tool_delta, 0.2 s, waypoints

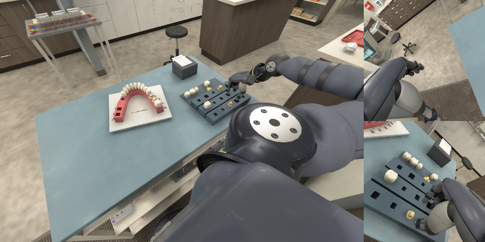R 235 461 514, 0 100 0, -61 0 79, 21, tips 15 22 124, 15 72 126, 6 43 74, -10 40 66, -22 39 60. L -470 250 -9, 0 100 0, 78 0 -62, 96, tips 15 12 123, 21 -106 124, 4 -106 125, -13 -107 122, -28 -104 102. Base. Head -52 52. Camera 561, 0 79 62, 100 0 0

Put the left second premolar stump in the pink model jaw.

R498499507500500500501t500500500i500499500m500501499r500500500l500500500 L500500500 B500500500
